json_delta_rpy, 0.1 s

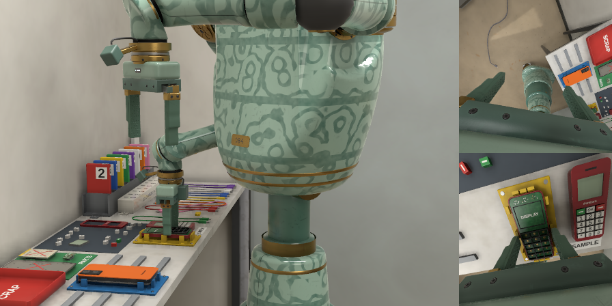R 105 -343 35, 1 0 -100, -74 -67 0, 59. L 441 135 360, 0 0 -100, 0 -100 0, 110. Base. Camera 1001 1070 503, -60 -78 -16, -79 61 0

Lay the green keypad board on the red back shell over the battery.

{"right": {"grip": 0.58}}
